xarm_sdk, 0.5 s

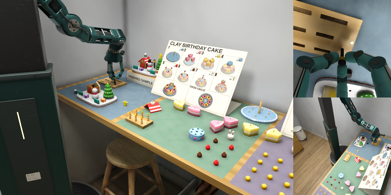R 339 -398 61, 0 0 -100, -97 -26 0, 13, tips 0 -15 152, 13 7 152, -13 7 153. Base. Camera -928 -189 498, 87 -27 -41, -30 -95 0
arm.set_servo_cartesian([339.3, -398.1, 61.2, -179.9, -0.1, -75.0])
arm.set_gripper_position(72)
arm.move_thumb(0.0, -14.5, 152.2)
arm.move_index(12.5, 7.2, 152.4)
arm.move_middle(-12.8, 7.4, 152.5)
base.move(0.0, 0.0, 0.0)

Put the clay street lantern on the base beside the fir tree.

arm.set_servo_cartesian([339.3, -398.3, 61.0, -179.9, -0.1, -75.0])
arm.set_gripper_position(0)
arm.move_thumb(0.0, -8.6, 150.3)
arm.move_index(5.4, 3.6, 149.2)
arm.move_middle(-5.6, 3.7, 149.3)
base.move(0.2, 0.0, 0.0)
